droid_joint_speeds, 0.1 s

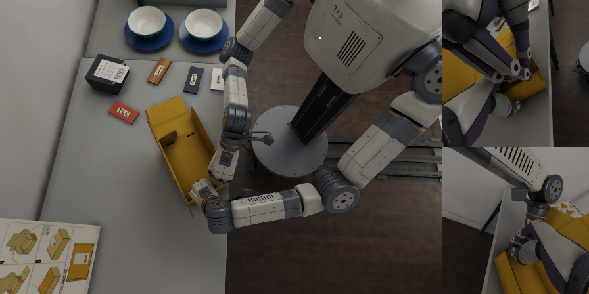R joints 34 7 -50 97 19 -68 18, 539 92 874, 13 11 -99, 77 62 17, 0, tips 15 44 121, 22 52 125, 4 48 125, -13 47 121, -28 49 109. L joints 49 15 -42 56 72 -79 -72, 606 90 797, 1 4 -100, 4 100 4, 4, tips 15 -42 122, 21 -61 123, 4 -63 123, -13 -64 121, -27 -64 109. Torso joints 710. Base. Camera 662 229 1728, -19 -26 -95, -83 55 1

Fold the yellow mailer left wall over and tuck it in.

[0.03, -0.01, 0.01, 0.06, 0.01, -0.09, 0.02, 1.00, 0.003, -0.003, 0.010, 0.000, 0.000, 0.000, -0.001, 0.010, 0.002, 0.000, 0.010, 0.005, 0.000, 0.010, 0.000, 0.00, 0.00, 0.00, 0.00, 0.00, 0.00, 0.00, 1.00, 0.000, 0.000, 0.000, 0.000, 0.000, 0.000, 0.000, 0.000, 0.000, 0.000, 0.000, 0.000, 0.000, 0.000, 0.000, -0.001, 0.000, 0.000, 0.00]
